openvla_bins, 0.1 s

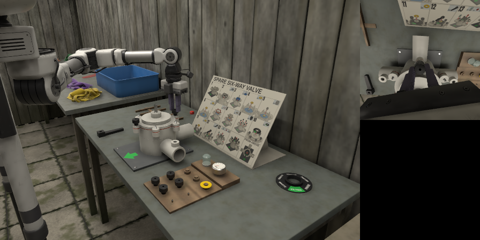R -21 -51 1172, 4 93 36, 75 21 -63, 26. Base. Camera 1310, -3 -93 -37

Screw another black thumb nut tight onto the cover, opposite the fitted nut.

128 128 128 129 163 142 38 128 128 128
